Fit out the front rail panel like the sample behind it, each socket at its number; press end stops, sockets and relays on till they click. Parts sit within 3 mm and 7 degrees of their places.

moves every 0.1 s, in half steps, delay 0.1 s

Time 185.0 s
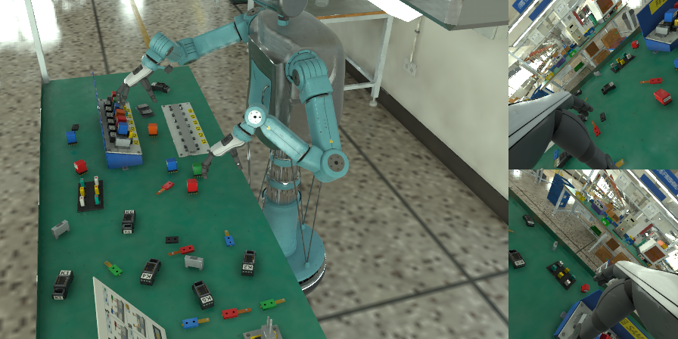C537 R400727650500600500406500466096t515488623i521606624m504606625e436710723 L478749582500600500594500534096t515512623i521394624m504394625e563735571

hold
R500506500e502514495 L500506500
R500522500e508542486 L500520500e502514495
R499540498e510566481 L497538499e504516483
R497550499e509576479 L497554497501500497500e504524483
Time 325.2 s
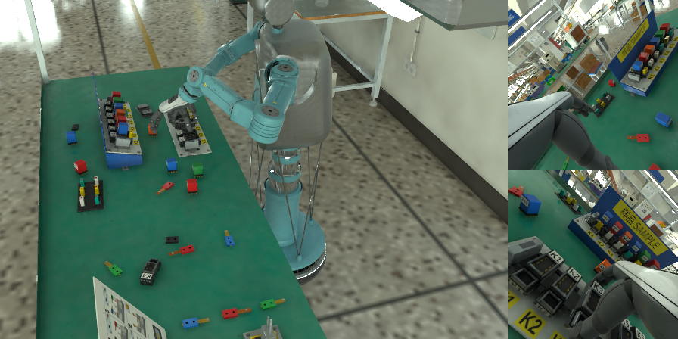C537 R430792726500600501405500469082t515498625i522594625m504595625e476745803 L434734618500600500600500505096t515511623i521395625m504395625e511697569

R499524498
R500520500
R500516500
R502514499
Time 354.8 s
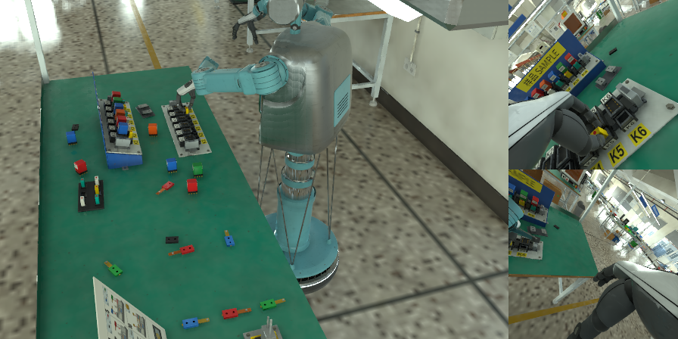C537 R494733817500600500411500546096t515489623i521604624m504605625e580709829 L429791756500600498595501530012t514467624i521440625m504440625e457726693

Lt501511500i500488500m500488500
Lt501516500i500484500m500484500
L498500501t501516500i500484500m500484500
hold
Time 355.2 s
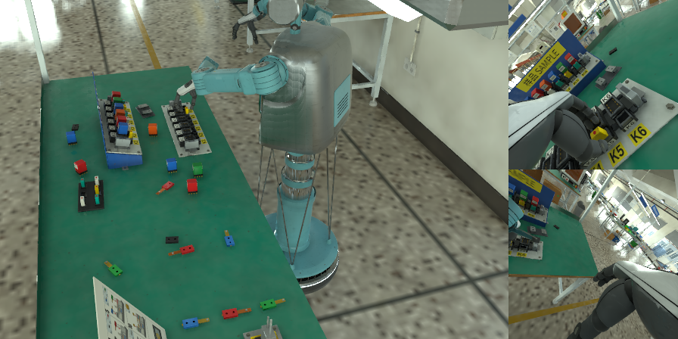C537 R494733817500600500411500546096t515489623i521604624m504605625e580709829 L429791756500600498595501530043t515482624i521424625m504424625e457726693

hold
hold
hold
hold
L501478497
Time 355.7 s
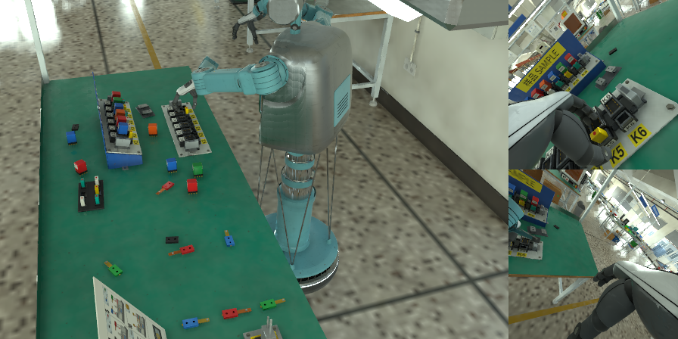C537 R494733817500600500411500546096t515489623i521604624m504605625e580709829 L429791756500600498595501530054t515488624i521419625m504418625e457726693

L501454497
L502428493
L503412484
L502400461e456452457
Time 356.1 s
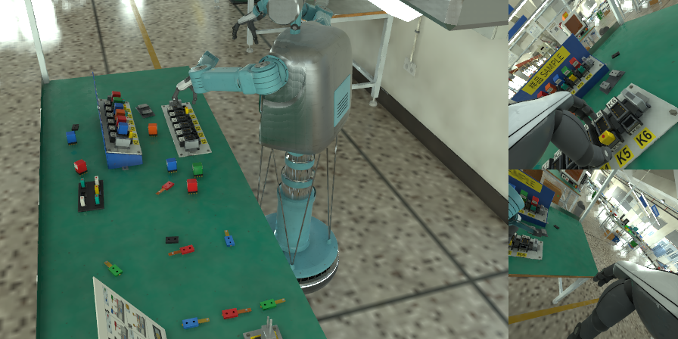C537 R494733817500600500411500546096t515489623i521604624m504605625e580709829 L429780755500600498595501530054t515488624i521419625m504418625e452720690

L504400437499502498500e447432439
L500414415e445412420
L494430398e451398409
L485450386499500498500e462398399
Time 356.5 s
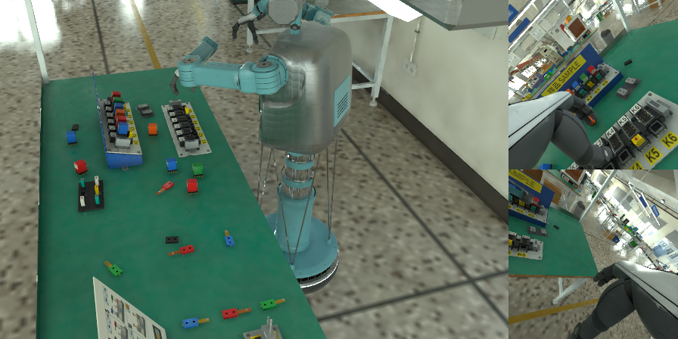C537 R494733817500600500411500546096t515489623i521604624m504605625e580709829 L429760740499600499596501529054t515488624i521419625m504418625e441703674

L479464380e474422386
L473476378e484456378
L467484378
L460492381
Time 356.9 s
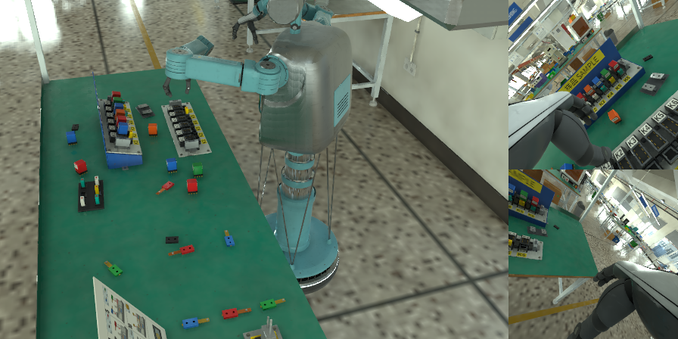C537 R494733817500600500411500546096t515489623i521604624m504605625e580709829 L425753719500600499596501529054t515488624i521419625m504418625e438693655

L454498383499502498500
L450504384
L448508385e533504383
L445514388e539512394
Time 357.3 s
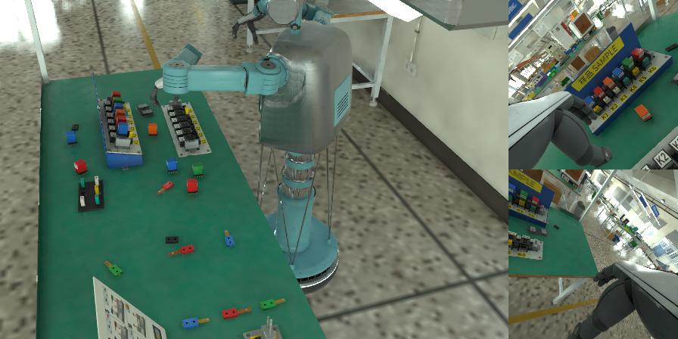C537 R494733816500600500411500546096t515489623i521604624m504605625e580709829 L415753691501600499596500528054t515488624i521419625m504418625e442693622

L440516390
L438518391500502500500
L437520393
L434524397
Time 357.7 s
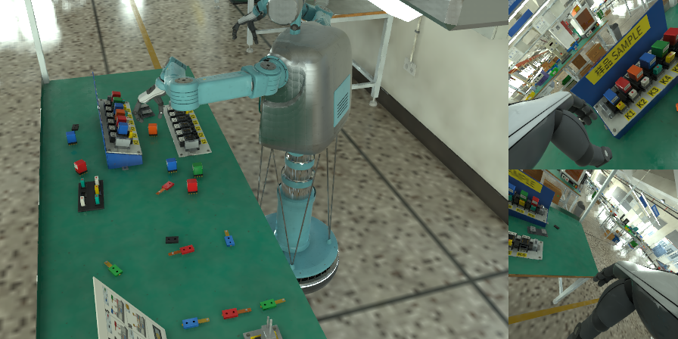C537 R494733816500600500411500546096t515489623i521604624m504605625e580709829 L402756667501600499596499527054t515488624i521419625m504418625e452697604

L430528398
L429530401501500502500
L429534401e521506477
L428536403501502502500e509504490
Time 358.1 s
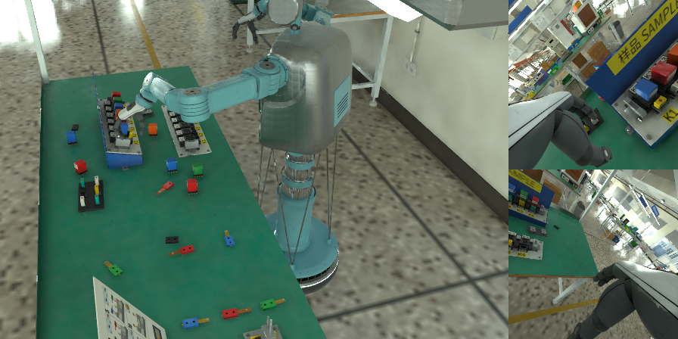C537 R494733817500600500411500546096t515489623i521604624m504605625e580709829 L387762646501600500596499526054t515488624i521419625m504418625e458700597

L427540408e500506500
L428548411e491512510
L430554415e481514522
L439554429
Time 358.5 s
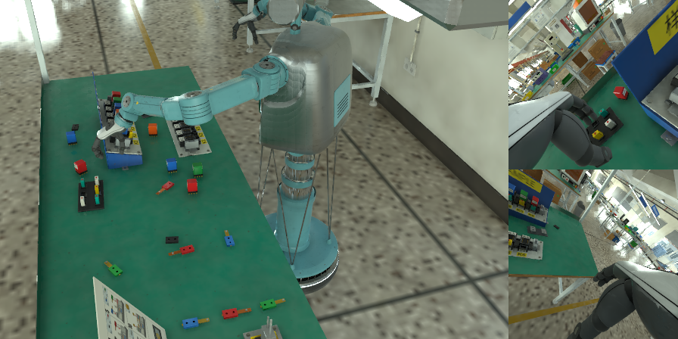C537 R494733817500600500411500546096t515489623i521604624m504605625e580710830 L372772626501600500597499525054t515488624i521419625m504418625e456702599

L453550443
L469542463
L482534479
L491520493
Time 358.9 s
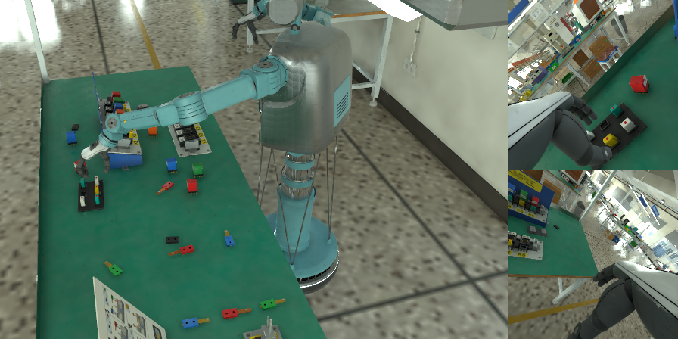C537 R494733817500600500411500546096t515489623i521604624m504605625e580709829 L363780615501600500597499525054t515488624i521419625m504418625e452705603

L497506499
hold
hold
L502520499t500494500i500506500m500505500
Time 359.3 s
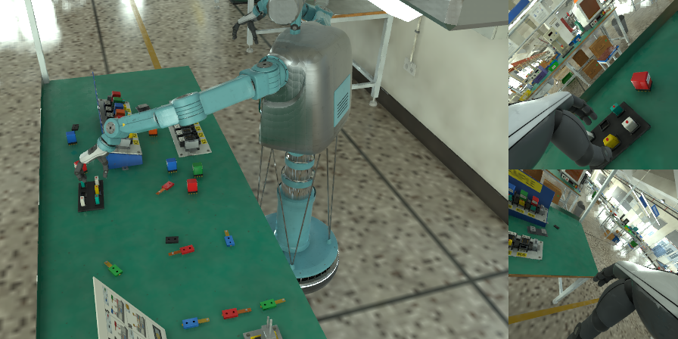C537 R494733817500600500411500546096t515489623i521604624m504605625e580709829 L362783614500600500597500526054t515488624i521419625m504418625e451707604

L504538499i500511500m500511500
L502546499
L499544498t500496500i500505500m500505500
L500532500i500502500m500503500
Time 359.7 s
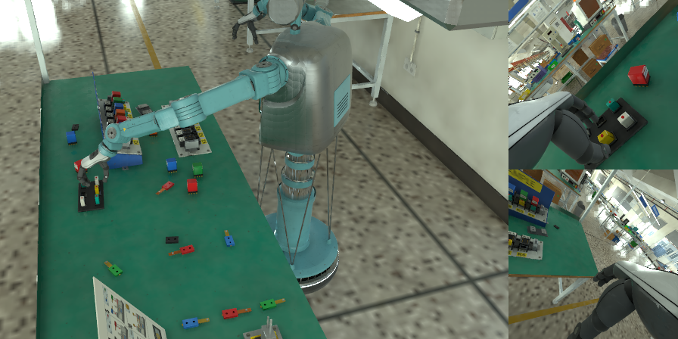C537 R494733817500600500411500546096t515489623i521604624m504605625e580709829 L363790614500600500597500526039t515483624i521429625m504428625e450710607

L500518500t500497500
Lt500497500
Lt500496500
Lt500498500i500502500m500501500
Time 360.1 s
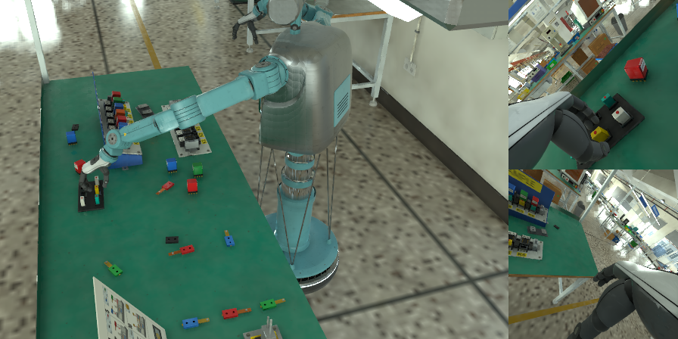C537 R494733817500600500411500546096t515489623i521604624m504605625e580709829 L363794614500600500597500526034t516479624i521430625m504430625e450712608

Li499500500m501500500
Lt500499500i500501500m500501500
L502502499i500502500m500502500
Lt499494500i500508500m500508500
L502504499501498502500t499489500i500512500m500512500
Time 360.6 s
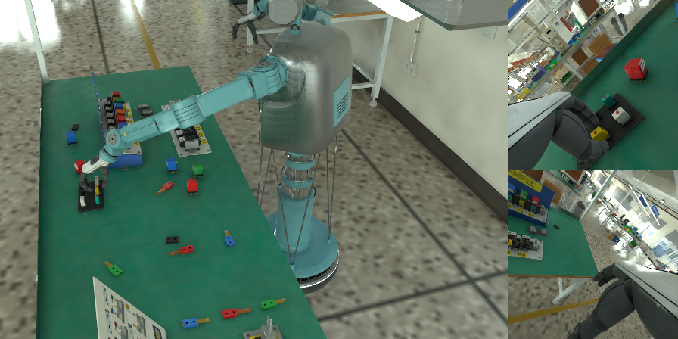C537 R494733817500600500411500546096t515489623i521604624m504605625e580709829 L363794614500600500597500526030t516477624i521432625m504431625e450712608

Lt500489500
L499502498t500491500m500505500
Lt500499499
Lt500496498i500505498m500503499
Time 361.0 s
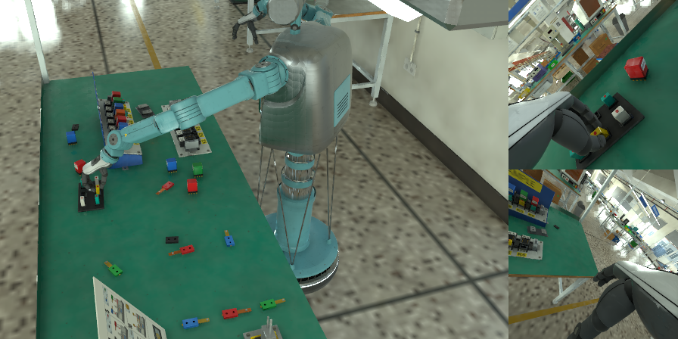C537 R494733817500600500411500546096t515489623i521604624m504605625e580709829 L363794614499600500596501526010t515467624i521442626m504442626e450712608

Lt501491497i500508497m500504498
Lt501490497m500504498
L501496502t501489497i499507498m500504498
L501478502499502498500
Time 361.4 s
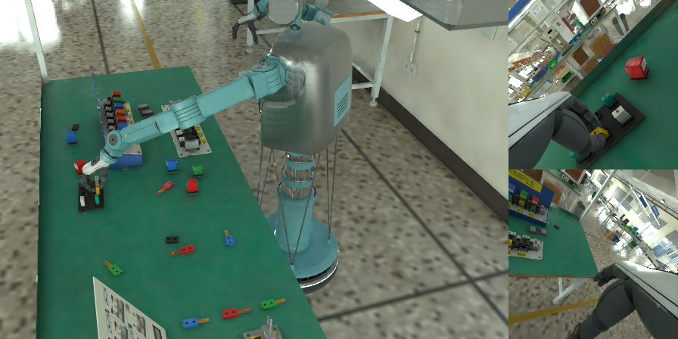C537 R494733817500600500411500546096t515489623i521604624m504605625e580709829 L363794614499600500596501526008t515466623i522444625m504443625e450712608

L505460507
L530454523499500498500i500508497m501505498
L558458542
L582466559e539470449
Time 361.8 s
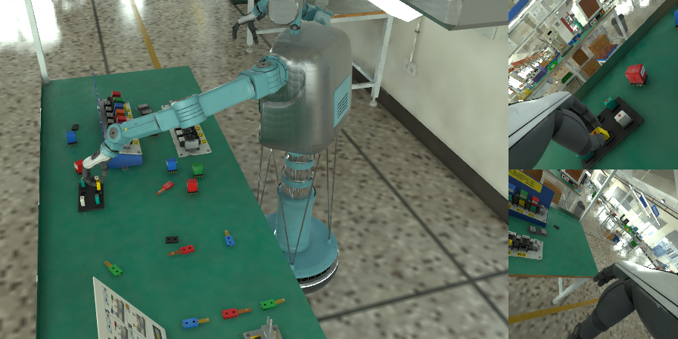C537 R494733817500600500411500546096t515489623i521604624m504605625e580709829 L365788616500600500597500526008t515466623i521444625m504443625e452708604

L593474572500498500500
L597480577
L598484579
L597486581
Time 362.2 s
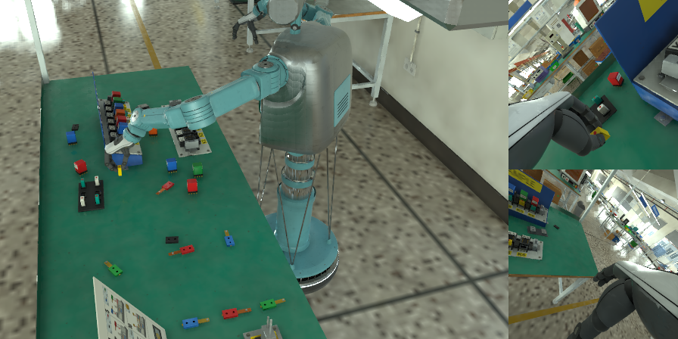C537 R494733817500600500411500546096t515489623i521604624m504605625e580709829 L386781632499600499596501527007t515466624i522444625m504443625e461704593

L595488584501498497500
L595492584
L594494586e475500524
L590494588499498498500
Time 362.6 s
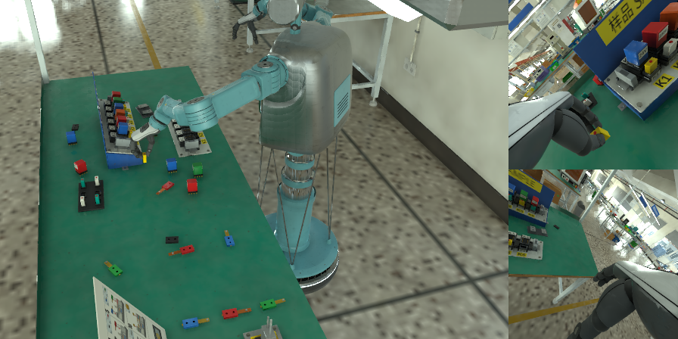C537 R494733817500600500411500546096t515489623i521604624m504605625e580709829 L406779649500600500596500528007t515466624i522444625m504443625e459704595

L587494591
L588498593
L584498594501498497500e442516586
L579500597e440516603
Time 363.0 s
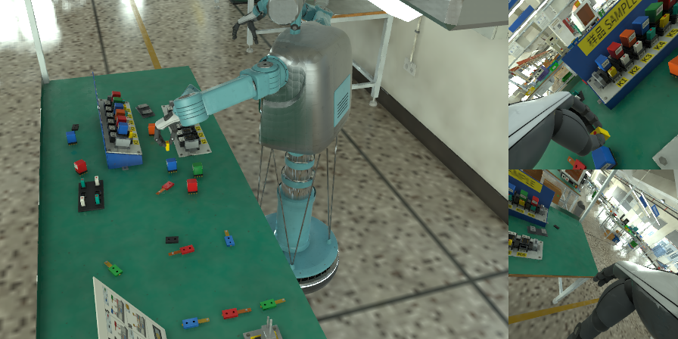C537 R494733817500600500411500546096t515489623i521604624m504605625e580709829 L423777666499600500596501529007t515466624i522444625m504443625e452706604

L574502601e444520619
L569504604e455528632
L563508605e469532635
L546516596500498500500e483530621
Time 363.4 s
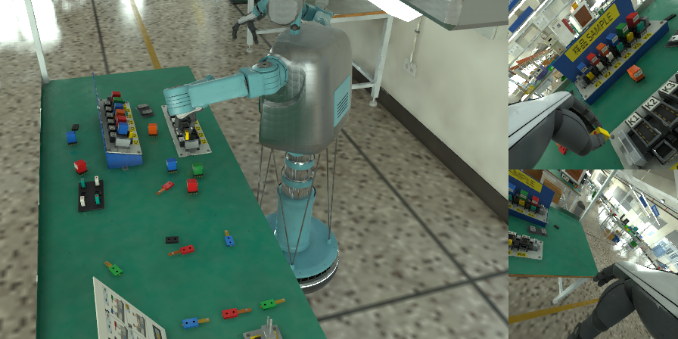C537 R494733817500600500411500546096t515489623i521604624m504605625e580710830 L439778687500600500596500530007t515466624i522444625m504443625e440710628

L529522579
L514528550t502489497
L506532521
L500522506
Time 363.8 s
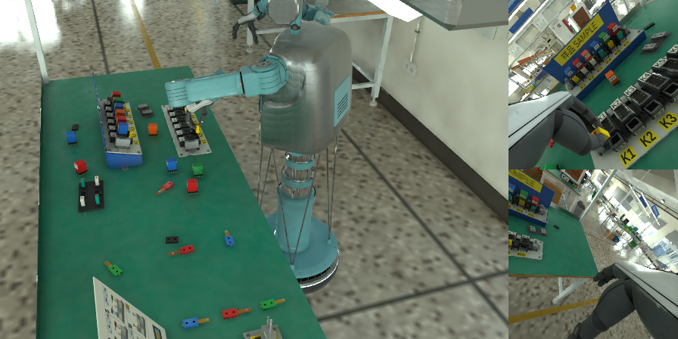C537 R494733817500600500411500546096t515489623i521604624m504605625e580709829 L446783704500600500595500531007t515466624i522444625m504443625e439718649

hold
L500500500
hold
hold
L495506498500498496500
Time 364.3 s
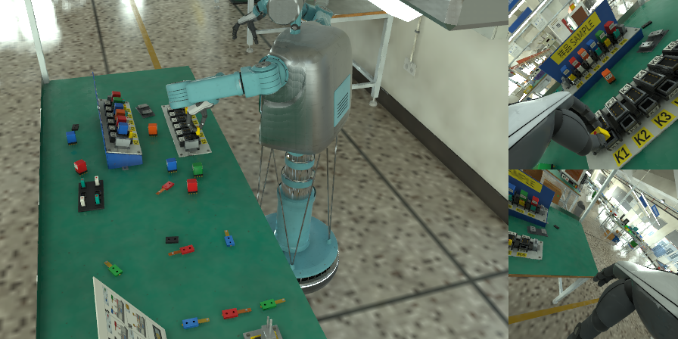C537 R494733817500600500411500546096t515489623i521604624m504605625e580709829 L446785704500600500595500530007t516466624i522444625m504443625e439718649

L492512496501496491500
L495518498
L499522498
L500520500
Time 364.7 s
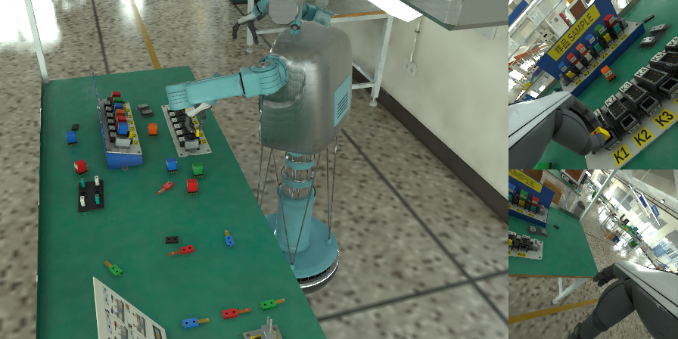C537 R494733816500600500411500546096t515489623i521604624m504605625e580709829 L445788704504600500595496532007t516466624i522444625m504443625e439719648

L500516500
L500512500499500498500
L500510500
L500506500
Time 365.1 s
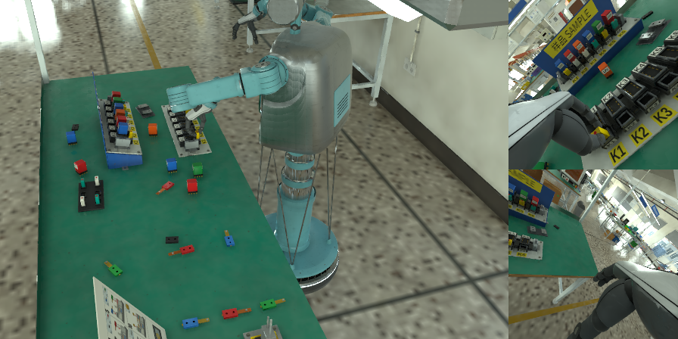C537 R494733817500600500411500546096t515489623i521604624m504605625e580709829 L445791704505600500595496532007t516466624i522444625m505443625e440721648

L500504500
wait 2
Lt501494499i499504499m500502500
L500500500t501500500i500500501m500501500
Lt500501500i500499500m500499500
Lt500502500i500499500m500498500
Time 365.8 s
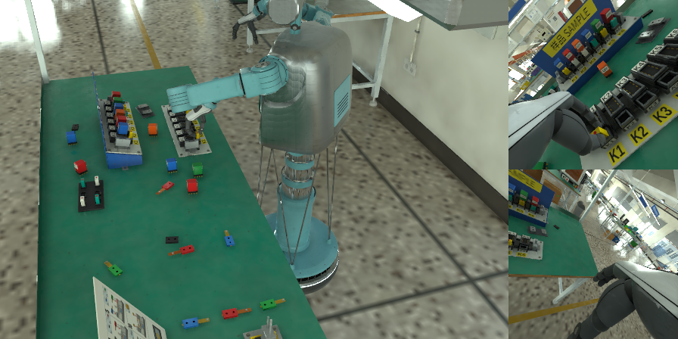C537 R494733817500600500411500546096t515489623i521604624m504605625e580709829 L445791704505600500595496532009t516467624i521443626m504443626e440721648

Lt500502499i500498499m500497499
Lt500502500i500497500m500497500
Lt500508500i500487500m500490500
L500498500t500510501i500482500m500488501
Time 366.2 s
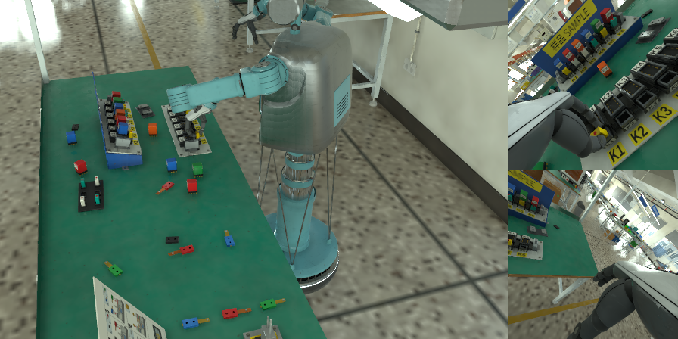C537 R494733817500600500411500546096t515489623i521604624m504605625e580709829 L445791704505600500595495532013t516469624i521442625m504440625e440721648

L500482500501498502500t500508500i500480499m500489500
L500458500i500490500
L501430497i500500501e490458495
L500410489500502500500i500504501e486428492
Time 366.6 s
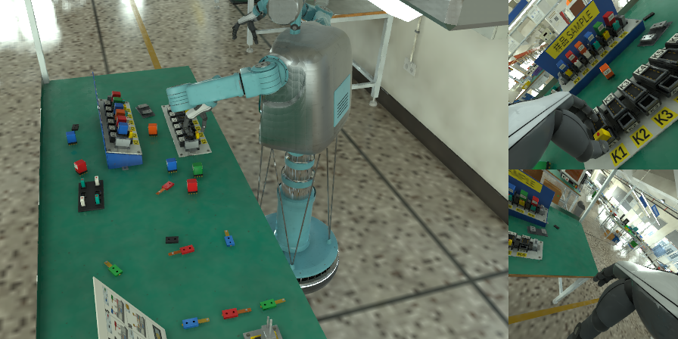C537 R494733817500600500411500546096t515489623i521604624m504605625e580709829 L445785704504600501594496533038t516478624i521423625m504428625e439717648

L489402466e488400468
L474406437498502501500i500502500e497402429
L455428414498502501500e514434388
L436458402e531462365
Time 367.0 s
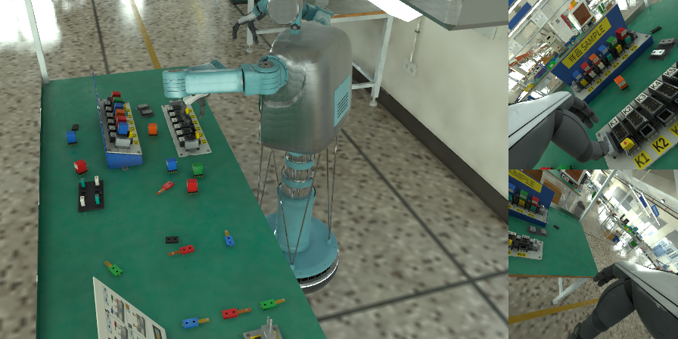C537 R494733817500600500411500546096t515489623i521604624m504605625e580709829 L442765695503600501595497531036t515479624i521427625m504428625e438699633

L421482402500502500500
L412496407
L407506411499504503500
L403512412
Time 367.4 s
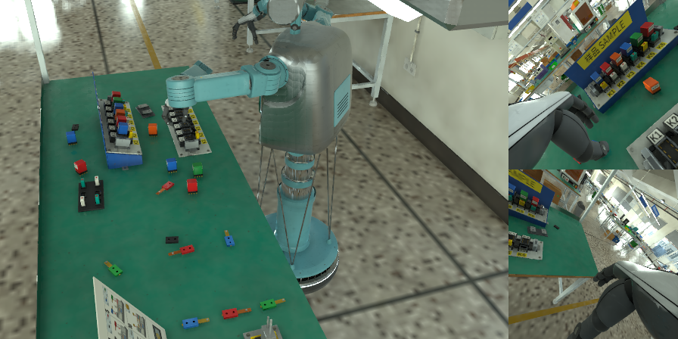C537 R494733816500600500411500546096t515489623i521604624m504605625e580709829 L427762677503600501595497530036t515479624i521427625m504428625e446697613

L400516416499502503500
L399518418499502503500
L398522421
L397526423501502504500
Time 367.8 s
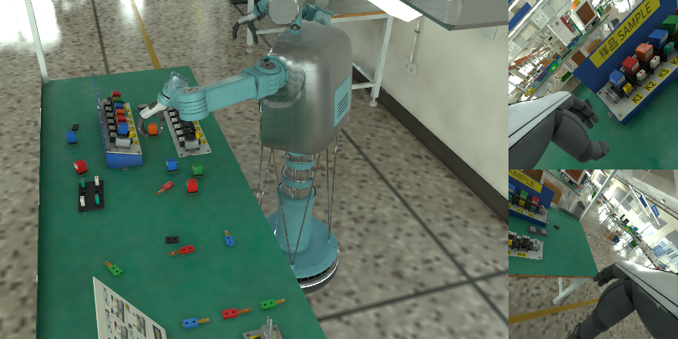C537 R494733817500600500411500546096t515489623i521604624m504605625e580709829 L403766657502600500596498528036t515479624i521427625m504428625e456700598

L394528427501504504500
L394532428e488502513
L395536430499502503500
L396538432500502504500
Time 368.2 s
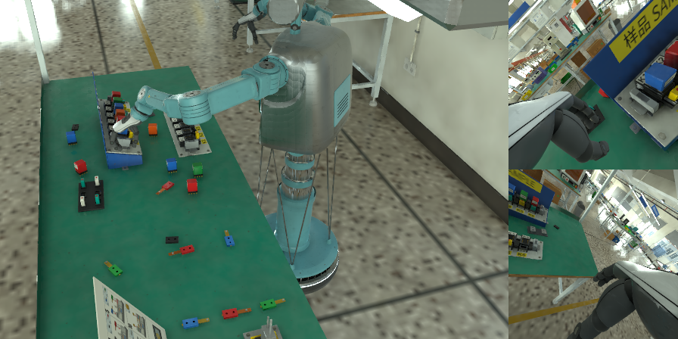C537 R494733816500600500411500546096t515489623i521604624m504605625e580710829 L381772641502600500596498526036t515479624i521427625m504428625e455701600

L408540443
L423538454501502502500
L443534468
L463530480
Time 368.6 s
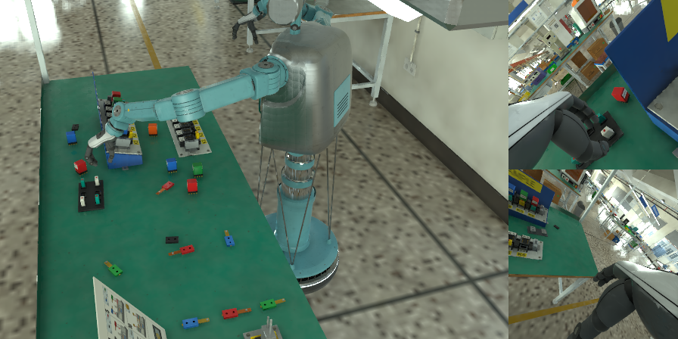C537 R494733817500600500411500546096t515489623i521604624m504605625e580710829 L363780628501600500597499525036t515479624i521427625m504428625e449705608

L482520492
L493508498499500503500
hold
hold
